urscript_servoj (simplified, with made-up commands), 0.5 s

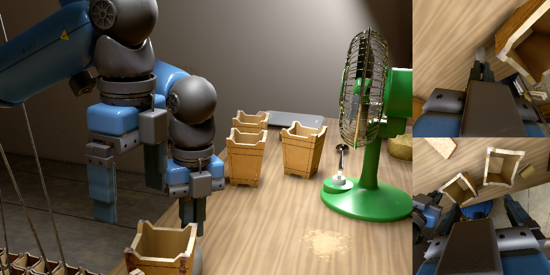R joints -3 32 83 0 -115 3, 609 -192 1100, 0 0 -100, 0 -100 0, 94. L joints -24 39 46 0 -85 -16, 598 -18 960, 0 0 -100, -64 -77 0, 9. Torso joints 845. Camera 933 -610 1356, -44 84 -32, 88 47 1
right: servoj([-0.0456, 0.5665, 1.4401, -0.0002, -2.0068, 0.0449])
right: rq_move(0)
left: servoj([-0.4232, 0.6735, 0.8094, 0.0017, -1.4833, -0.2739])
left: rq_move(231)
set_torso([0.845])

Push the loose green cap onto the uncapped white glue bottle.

right: servoj([-0.0434, 0.5745, 1.4218, 0.0007, -1.9993, 0.0434])
left: servoj([-0.4225, 0.7019, 0.7264, 0.0023, -1.4310, -0.2752])
left: rq_move(254)
